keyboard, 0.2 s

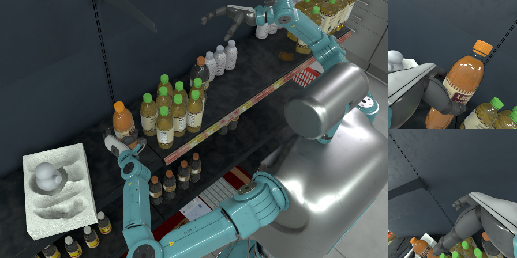R 98 729 1000, -75 34 -56, -60 0 80, 96, tips 15 -12 123, 21 106 124, 4 106 125. L -200 996 783, 20 34 92, 98 0 -21, 57, tips 15 -11 124, 20 -83 125, 4 -84 125. Camera 1197, 3 78 62, 100 -4 0

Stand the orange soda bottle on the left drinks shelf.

L> a1 f27 s1 q1 x16
